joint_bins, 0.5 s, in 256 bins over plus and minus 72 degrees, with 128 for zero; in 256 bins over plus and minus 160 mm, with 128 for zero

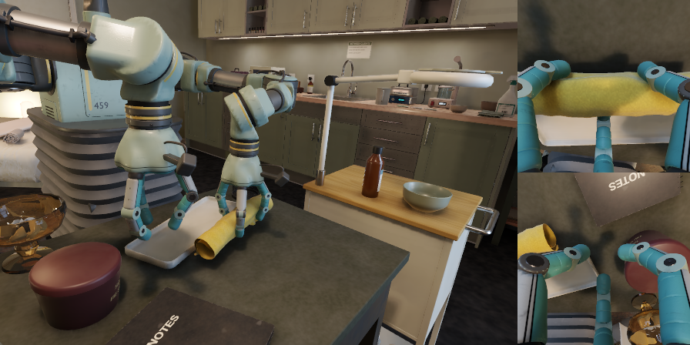R joints 102 28 -104 88 -109 98 -31, 548 -148 886, 0 0 -100, -52 -86 0, 37, tips 0 -26 146, 23 14 146, -23 13 146. L joints 85 21 -92 91 -126 104 -7, 512 69 806, -3 0 -100, 72 -70 -2, 68, tips 0 49 147, 43 -24 147, -24 -14 148. Torso joints 272. Base. Camera 940 -354 1114, -63 71 -31, 73 68 5

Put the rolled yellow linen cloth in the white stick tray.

128 128 128 128 128 128 128 66 128 128 128 128 128 128 128 128 128 123 126 128 151 121 130 153 115 128 128 128 128 128 128 128 128 128 128 128 128 128
